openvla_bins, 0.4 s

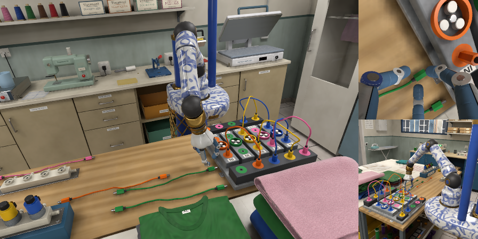R 118 158 862, 29 80 53, 70 20 -69, 30, tips 0 -23 146, 19 11 147, -20 12 147. Base. Camera 612, -7 -87 -48

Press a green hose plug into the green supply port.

129 132 128 128 128 128 54 128 128 128 128 128 128 128 128 128 128 128 128
